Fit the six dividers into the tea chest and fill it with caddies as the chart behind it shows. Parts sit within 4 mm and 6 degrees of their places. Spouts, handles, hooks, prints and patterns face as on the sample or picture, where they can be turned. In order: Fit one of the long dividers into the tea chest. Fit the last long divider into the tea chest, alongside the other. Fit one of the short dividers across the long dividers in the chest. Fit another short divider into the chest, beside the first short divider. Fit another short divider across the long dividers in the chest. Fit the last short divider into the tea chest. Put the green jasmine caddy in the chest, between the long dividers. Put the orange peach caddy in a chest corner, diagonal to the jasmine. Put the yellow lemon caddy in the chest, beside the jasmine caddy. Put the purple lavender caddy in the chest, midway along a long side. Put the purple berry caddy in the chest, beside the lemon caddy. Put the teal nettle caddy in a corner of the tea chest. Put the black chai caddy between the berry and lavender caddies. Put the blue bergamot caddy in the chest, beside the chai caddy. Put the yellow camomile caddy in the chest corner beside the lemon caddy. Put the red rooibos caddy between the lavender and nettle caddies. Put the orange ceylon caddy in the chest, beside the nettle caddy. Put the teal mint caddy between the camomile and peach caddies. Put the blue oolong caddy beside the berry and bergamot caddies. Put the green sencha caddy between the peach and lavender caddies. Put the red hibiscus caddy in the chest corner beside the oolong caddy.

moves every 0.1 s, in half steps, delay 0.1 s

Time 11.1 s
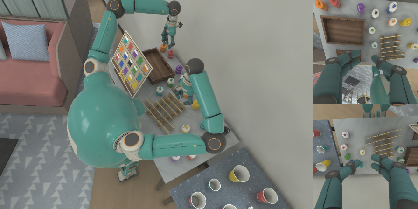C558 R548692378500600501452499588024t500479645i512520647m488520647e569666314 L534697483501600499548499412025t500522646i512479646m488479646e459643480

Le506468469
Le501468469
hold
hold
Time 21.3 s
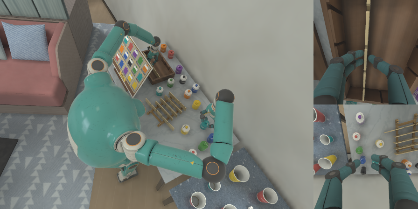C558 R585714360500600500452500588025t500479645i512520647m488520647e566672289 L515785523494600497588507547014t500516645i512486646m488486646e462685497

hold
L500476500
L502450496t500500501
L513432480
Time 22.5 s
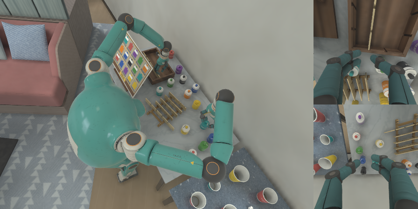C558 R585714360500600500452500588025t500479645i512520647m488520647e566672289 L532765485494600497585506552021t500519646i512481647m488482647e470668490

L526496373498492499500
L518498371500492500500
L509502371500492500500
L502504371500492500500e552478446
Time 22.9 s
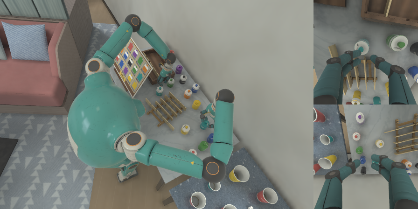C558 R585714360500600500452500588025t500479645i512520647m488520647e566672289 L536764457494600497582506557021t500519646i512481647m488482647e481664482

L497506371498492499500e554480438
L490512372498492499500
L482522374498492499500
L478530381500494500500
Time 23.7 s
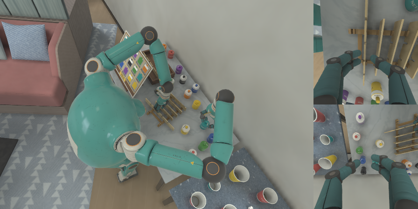C558 R585714359500600500452500588025t500479645i512520647m488520647e566672289 L531773411494600496577507564021t500519646i512481647m488481647e503661455

hold
hold
hold
L501512503
L503522504500498500500
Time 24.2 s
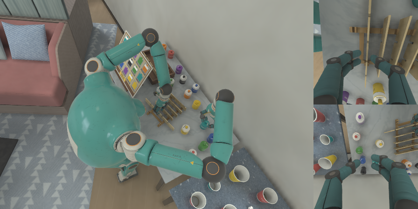C558 R585714360500600500452500588025t500479645i512520647m488520647e566672289 L530776409495600496577507564021t500519646i512481647m488481647e504662452

L503528504
L501530503t500495500i500504500m500504500
L499528502t500494500i500505500m500505500
L500522500t500494500i500505500
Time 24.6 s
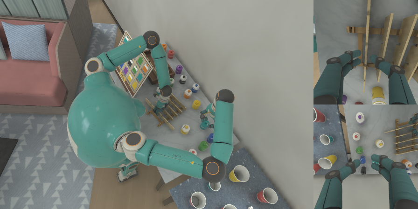C558 R585714360500600500452500588025t500479645i512520647m488520647e566672289 L531781409495600495576507565020t500519646i512482647m488482647e506666452

L500516500t500494500i500505500m500505500
L500510500t500494500i500505500m500505500
Lt500494500i500505500m500505500
Lt500494500i500505500m500505500
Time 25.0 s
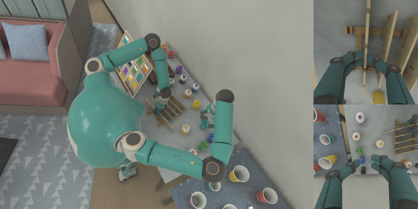C558 R585714360500600500452500588025t500479645i512520647m488520647e566672289 L531785409495600495576507565006t500511646i512488647m488488647e508668451

Lt500499500i500503500m500502500
Lt500490495i500507497m500507497
L500502500t500481489i500514493m500514493
L500500500t500475484i500519490m500519490
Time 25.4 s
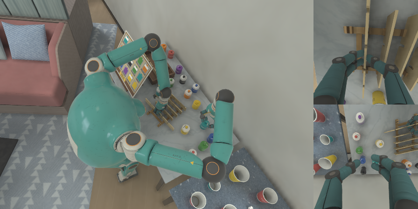C558 R585714360500600500452500588025t500479645i512520647m488520647e566672289 L531785409495600496576507565001t500508646i512490647m488490647e508668451

L500494500t500476485
L500476500i500519491m500519491
L504454502i500519490
L518434517
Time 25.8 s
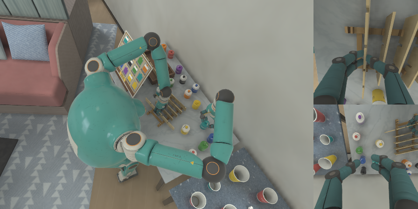C558 R585714360500600500452500588025t500479645i512520647m488520647e566672289 L531782409495600496576506565000t500507645i512491646m488491646e507667451

L535426537
L552432563500502500500
L564446583500504500500
L564466601499504502500
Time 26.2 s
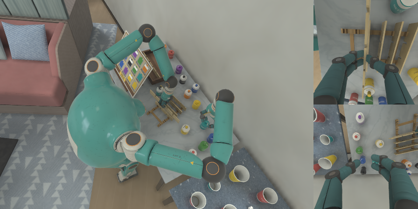C558 R585714360500600500452500588025t500479645i512520647m488520647e566672289 L539767419496600496577506564000t500507645i512491646m488491646e500661459

L553482613500506500500
L535494619500508500500
L521498625499508497500
L502500626499508497500e462516550
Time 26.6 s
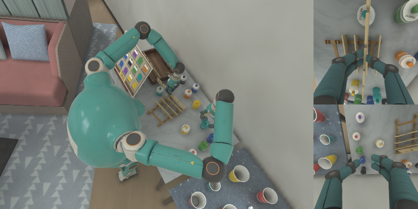C558 R585714360500600500452500588025t500479645i512520647m488520647e566672289 L549763440495600495579507561000t500507645i512491646m488491646e494666471

L489500626500508500500
L476500624500508500500
L467498623499508497500
L459500621498508499500
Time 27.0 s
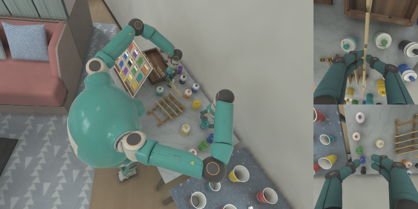C558 R585714360500600500452500588025t500479645i512520647m488520647e566672289 L546763471496600494583507556000t500507645i512491646m488491646e485670482

L456502619500508500500
L456500619500506500500
L456500619500506500500e459516525
L457500620498508499500e469520520
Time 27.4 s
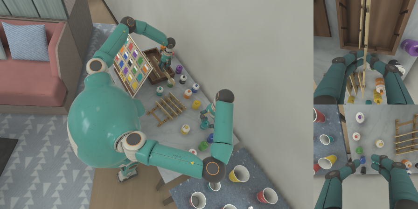C558 R585714360500600500452500588025t500479645i512520647m488520647e566672289 L537763497496600493586507551000t500507645i512491646m488491646e473674490

L463502619500508500500
L471506616500506500500
L479516605
L489522574500502500500
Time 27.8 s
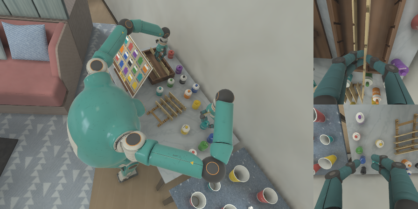C558 R585714360500600500452500588025t500479645i512520647m488520647e566672289 L529764522496600492588507547000t500507645i512491646m488491646e469680494

L497526544
L501522519
L502514505
L502508501
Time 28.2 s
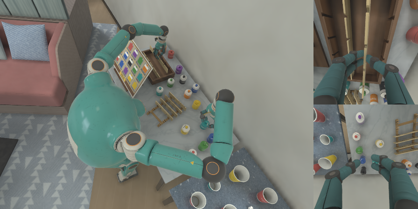C558 R585714360500600500452500588025t500479645i512520647m488520647e566672289 L528769530496600492588507547000t500507645i512491646m488491646e472688493

L500506500
hold
hold
hold
L500504500499500502500
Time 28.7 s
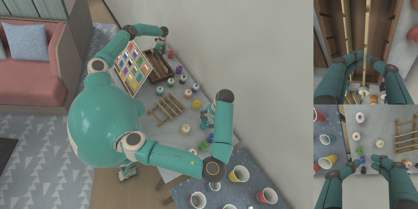C558 R585714360500600500452500588025t500479645i512520647m488520647e566672289 L528770530496600493588507547000t500507645i512491646m488491646e473689493

L500510500t500477487m500520490
L500516500497500501500
L500516500
L499512502
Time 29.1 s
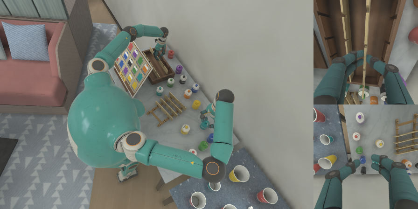C558 R585714360500600500452500588025t500479645i512520647m488520647e566672289 L528773531495599491588508547000t500507645i512491646m488491646e474691493

L497506505502500501500
L496508503504500502500
L498514499504500502500
L501520498505500503500
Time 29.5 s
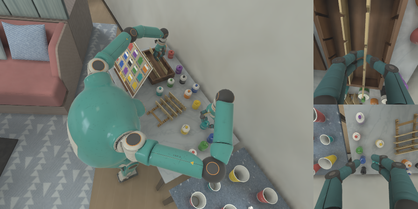C558 R585714360500600500452500588025t500479645i512520647m488520647e566672289 L528775531494600492588508547000t500507645i512491646m488491646e474692493

L501524498
L500528500504500502500
L500530500
L501528498
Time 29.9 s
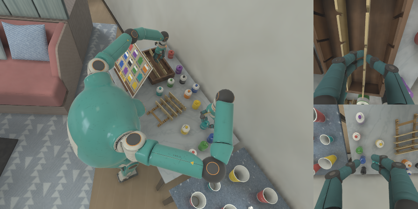C558 R585714360500600500452500588025t500479645i512520647m488520647e566672289 L528779530493600495588509547000t500507645i512491646m488491646e476695492

L499524502t500483491i500515493m500515493
L500516500t500494497i500505498m500505498
Lt500501500i500499500m500499500
L500506500t500502500i500498500m500498500
